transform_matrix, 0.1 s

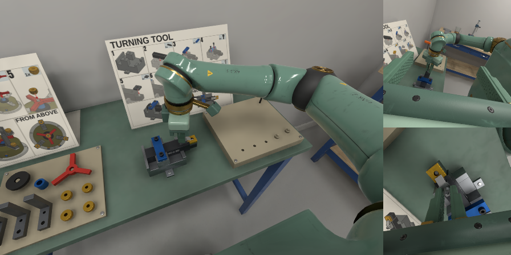R 438 -118 65, 0 0 -100, -92 38 0, 12. L 393 228 355, 5 -100 -7, -99 -5 12, 110. Base. Head -21 50. Camera 129 -27 486, 60 -23 -76, -36 -93 0
right matrix: -0.381 -0.924 -0.001 0.438 -0.924 0.381 -0.004 -0.118 0.004 0.000 -1.000 0.065; gripper: 0.012
left matrix: 0.122 -0.991 0.046 0.393 -0.062 -0.054 -0.997 0.228 0.991 0.119 -0.068 0.355; gripper: 0.110
base: 0.000 0.000 0.000
head: -0.372 0.870

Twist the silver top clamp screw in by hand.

right matrix: -0.276 -0.961 0.004 0.439 -0.961 0.276 -0.006 -0.119 0.005 -0.006 -1.000 0.064; gripper: 0.000
left matrix: 0.122 -0.991 0.046 0.393 -0.062 -0.054 -0.997 0.227 0.991 0.119 -0.068 0.355
